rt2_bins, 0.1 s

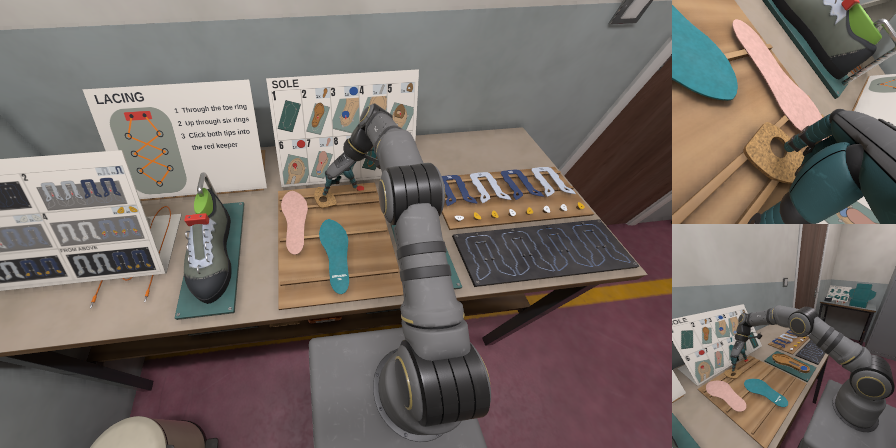R 574 76 49, 1 -7 -100, -15 99 -7, 54, tips 13 -7 104, 12 83 106, 5 36 62. Base. Camera 13 150 646, 59 -7 -80, -12 -99 0

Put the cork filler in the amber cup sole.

0 128 133 127 130 128 132 106 128 129 127 128 128 128 128 128 128 128 128 128
